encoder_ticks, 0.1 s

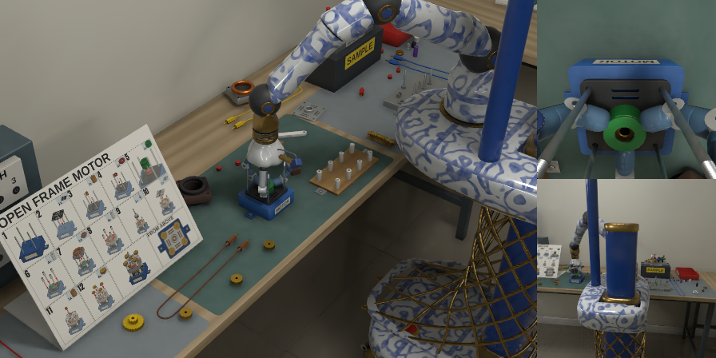R joints -61 54 -8 84 9 43 -11, 364 441 48, 0 -1 -100, 50 87 -1, 29, tips 0 -24 131, 19 10 131, -20 9 131. Torso joints 580. Base. Camera -584 1630 1257, 49 -62 -61, -78 -62 0
1359,2657,1958,3005,2154,2542,1920,29,0,-24,131,19,10,131,-20,9,131,580,0,0,2048

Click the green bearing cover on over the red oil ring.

1357,2662,1959,3001,2155,2542,1923,14,0,-15,127,10,2,125,-10,2,126,580,0,0,2048
